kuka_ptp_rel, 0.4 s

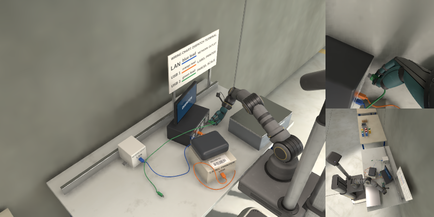R joints 10 62 -31 69 65 91 49, 538 -73 41, 17 98 -13, -12 -11 -99, 5, tips 13 31 105, 18 48 106, 3 49 105. Torso joints 554. Base. Camera -194 1003 1219, 56 -52 -64, -71 -71 -4

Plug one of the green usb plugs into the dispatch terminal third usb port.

PTP_REL {A1 0.18, A2 0.64, A3 0.19, A4 -1.35, A5 -0.12, A6 0.26, A7 1.00}
GRIP(0.0)
SET_thumb({thumb_x -0.2, thumb_y -0.4, thumb_z 1.0})
